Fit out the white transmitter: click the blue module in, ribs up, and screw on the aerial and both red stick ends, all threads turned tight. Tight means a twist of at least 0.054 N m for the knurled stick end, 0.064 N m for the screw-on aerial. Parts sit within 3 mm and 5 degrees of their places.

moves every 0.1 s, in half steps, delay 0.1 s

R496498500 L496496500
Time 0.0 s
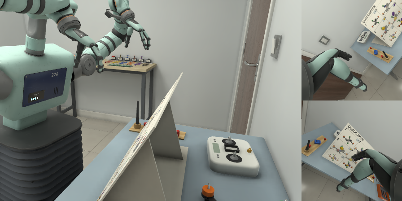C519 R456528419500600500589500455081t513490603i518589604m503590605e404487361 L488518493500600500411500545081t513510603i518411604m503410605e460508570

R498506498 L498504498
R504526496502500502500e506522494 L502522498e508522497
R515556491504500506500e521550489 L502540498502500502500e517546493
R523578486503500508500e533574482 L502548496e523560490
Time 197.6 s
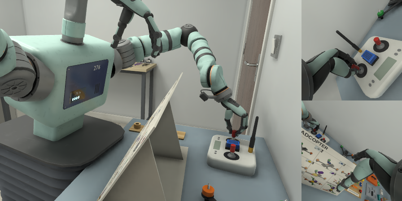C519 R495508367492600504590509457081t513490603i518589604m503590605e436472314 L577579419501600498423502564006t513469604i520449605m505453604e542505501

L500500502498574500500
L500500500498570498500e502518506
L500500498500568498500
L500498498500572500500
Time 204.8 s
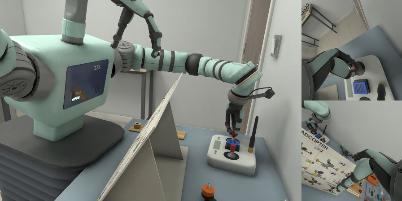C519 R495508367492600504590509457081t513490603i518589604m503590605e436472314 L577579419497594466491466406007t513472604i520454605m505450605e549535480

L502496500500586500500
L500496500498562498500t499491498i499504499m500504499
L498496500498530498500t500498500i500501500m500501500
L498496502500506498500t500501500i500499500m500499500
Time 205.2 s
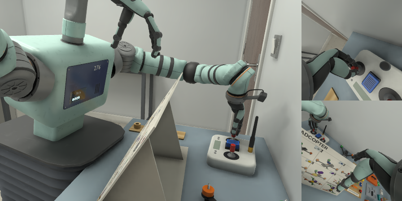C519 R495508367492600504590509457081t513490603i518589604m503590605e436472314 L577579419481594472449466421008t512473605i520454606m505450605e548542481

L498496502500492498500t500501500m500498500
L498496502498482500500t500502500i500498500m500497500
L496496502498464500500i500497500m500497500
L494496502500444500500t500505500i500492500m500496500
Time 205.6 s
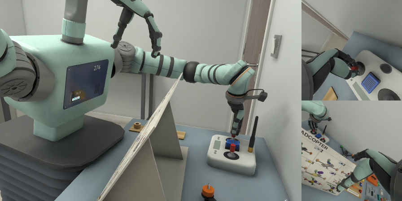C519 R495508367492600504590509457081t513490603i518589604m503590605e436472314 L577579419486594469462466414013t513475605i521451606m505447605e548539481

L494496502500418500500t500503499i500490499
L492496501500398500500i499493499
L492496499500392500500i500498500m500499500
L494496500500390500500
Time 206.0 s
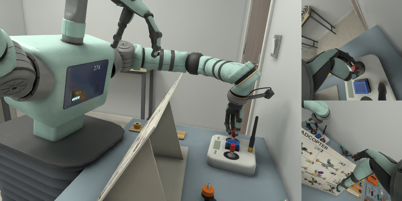C519 R495508367492600504590509457081t513490603i518589604m503590605e436472314 L576579419513594469537466413021t513478604i520443605m505444605e550529478

L494496500500390500500
L494496498500390500500t500500501
L494496496500392500500
L496496496500392500500
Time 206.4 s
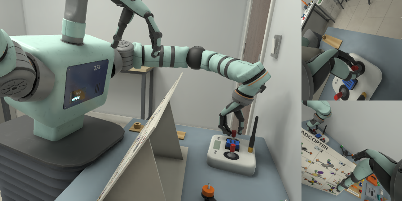C519 R495508367492600504590509457081t513490603i518589604m503590605e436472314 L576579418532594489589466470021t512478605i520444605m505444605e550525477

L496498496500392500500
L496498496500392500500
L498496496498390500500
L500496496498390500500
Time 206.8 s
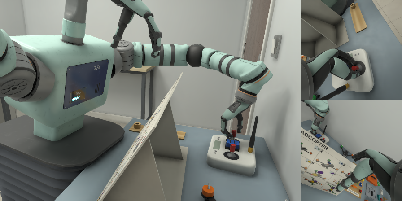C519 R495508367492600504590509457081t513490603i518589604m503590605e436472314 L576579418531594514586466537021t512478605i520444605m505444605e550523481

L502496498500392500500
L502496498500392500500
L502498498500392500500
L504496498498390500500
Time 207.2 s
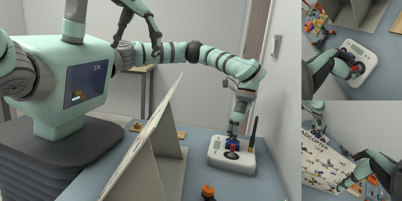C519 R495508367492600504590509457081t513490603i518589604m503590605e436472314 L577579418507594534521465591021t513478605i520444605m505444605e548520488

L504496500498390498500e493468520
L502496502500392500500
L502496502500392500500
L504496502500390500500
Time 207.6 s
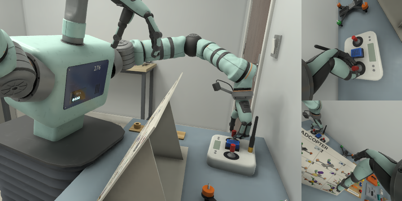C519 R495508367492600504590509457081t513490603i518589604m503590605e436472314 L577579418483594530455465582021t513478605i520444605m505444605e547512491

L502496504498390500500
L500496504500390500500
L500496506500390500500e498464468
L500496506500388498500t500495500i500504500m500504500
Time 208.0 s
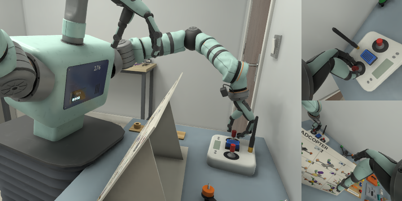C519 R495508367492600504590509457081t513490603i518589604m503590605e436472314 L577579419466594504407466511021t513478605i520444605m505444605e546505487

L498496506500390498500t500494500i500505500
L496498506500398500500t500494500i499505500m500505500
L496498504500418500500t500498500i499505500m500505500
L498496502500442500500t501500499i500505500m500505500
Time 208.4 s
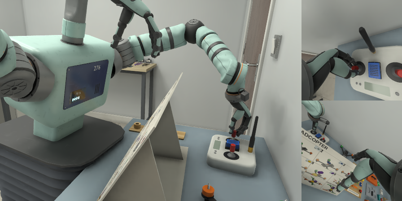C519 R495508367492600504590509457081t513490603i518589604m503590605e436472314 L577579419471594481421466449011t512474605i520450606m505450606e545499480

L500496502500470500500i500505500m500505500
Li500506500m500500499
Li500506500
Lt501495499i499502499m500503499
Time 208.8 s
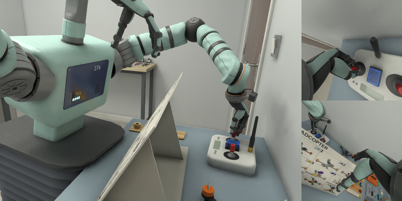C519 R495508367492600504590509457081t513490603i518589604m503590605e436472314 L577579419473594479425466443010t512475604i521454607m505451605e545499478

L496496500500508500500t501490498i499503498m500505499
L498498498500534500500t501492498i499502497
L498500498500562500500t501492498i499503498
L496500498500588500500t501491498i499504497m500505498
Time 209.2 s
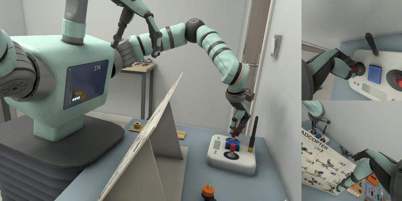C519 R495508367492600504590509457081t513490603i518589604m503590605e436472314 L577579419469594487413466463009t513474604i520454606m505452605e546500481

L496500496500604500500t500490497
L496500496500610500500t499489496i498506497m500506497
L496498496500610502500t499488496i498507497m500507497
L494498498500610502500t499487496e503532522
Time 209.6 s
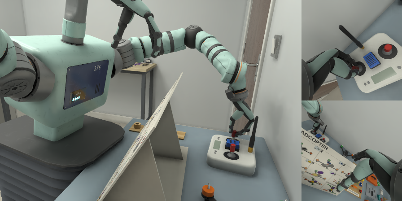C519 R495508367492600504590509457081t513490603i518589604m503590605e436472314 L577579418468594514413466536008t514473604i520453605m505452605e546507488

L492498497498612500500
L492498499498612500500
L492498499500610502500t498487496
L494498502500610502500
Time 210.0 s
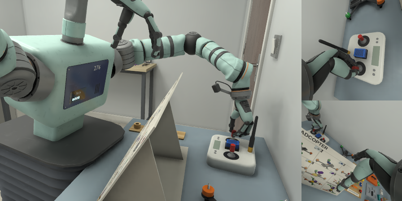C519 R495508367492600504590509457081t513490603i518589604m503590605e436472314 L577579418489594532470466589008t514473604i520453605m505451605e547514491

L494498502500610502500
L494498504500610500500e508526476
L492498503502610500500
L494498506502610500500
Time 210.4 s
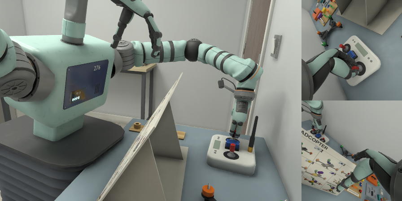C519 R495508367492600504590509457081t513490603i518589604m503590605e436472314 L576579418517594530546466582008t513473604i520453605m505451605e549520487

L496498506502610500500
L496498506502610500500
L496498506502610500500
L497498508500610500500e504508468
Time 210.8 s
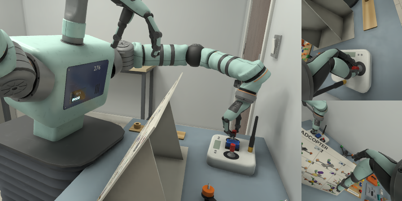C519 R495508367492600504590509457081t513490603i518589604m503590605e436472314 L576579419533594504594467511008t513473604i520454605m505452605e550524481

L500498506500610498500
L502498506502610498500t498487496i498506498m499508496
L502498506502608498500
L502498504500610498500
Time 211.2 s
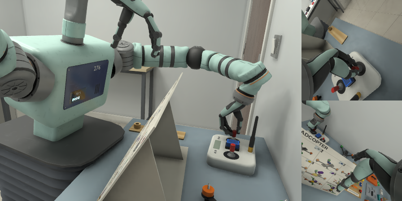C519 R495508367492600504590509457081t513490603i518589604m503590605e436472314 L576579419527594480577466446008t513473604i520453605m505452605e550526478

L502498502500610498500
L502498500500610498500
L502498500500610498500
L502498498500610498500
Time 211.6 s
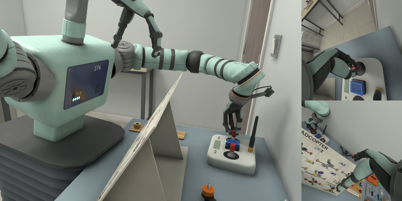C519 R495508367492600504590509457081t513490603i518589604m503590605e436472314 L577579420503594466511466407008t513473604i520453605m504452605e550531479

L502496498500604498500
L500496498500586498500
L500498498500562498500t498492498i499504499m500505498
L498498500498532498500t500498500i500501500m500501500
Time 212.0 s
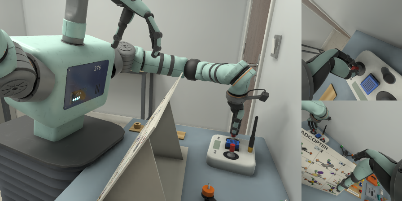C519 R495508367492600504590509457081t513490603i518589604m503590605e436472314 L577579419482594472450466420009t513474605i520453606m504452605e548540482

L496496500498506498500t500501500i500499500m500499500
L496498500500492500500t500501500i500499500m500498500
L496498500500480500500t500502500i500498500m500497500
L496496502500464500500t500503500i500498500m500497500
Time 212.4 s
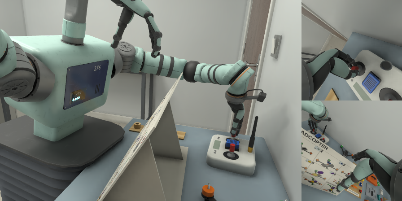C519 R495508367492600504590509457081t513490603i518589604m503590605e436472314 L577580419484594470458466416013t513476605i520451606m504449605e548540482

L496496502500444498500t500504500i500492499m500495500
L494496502498418498500t500502500m500495500
L492496501498398500500i500495500m501496500
L492494499500392500500
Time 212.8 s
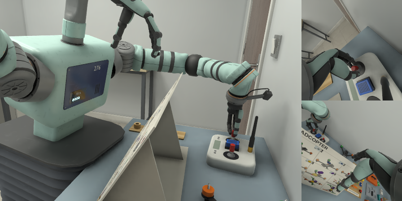C519 R495508367492600504590509457081t513490603i518589604m503590605e436472314 L577580419503594466508466406021t513478605i520444605m505444605e550531480

L494494500500390500500
L494496498500390500500
L494496498500392500500
L494496498500392500500
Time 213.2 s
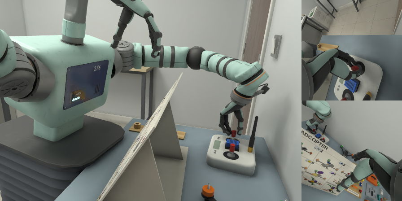C519 R495508367492600504590509457081t513490603i518589604m503590605e436472314 L576579419528594480575466444022t513478605i520444606m505444605e550525477

L496498496500390500500
L496496496500390500500
L498496496498392500500
L498496496498392500500
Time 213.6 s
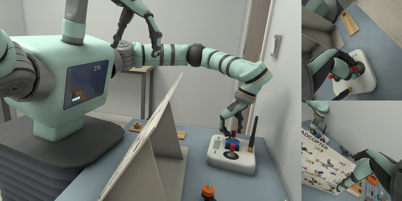C519 R495508367492600504590509457081t513490603i518589604m503590605e436472314 L576579419534594507592466518022t513478605i520444606m505444605e550523480

L500498496500392500500
L502498496500392500500
L502496498498390500500
L502496498498390500500
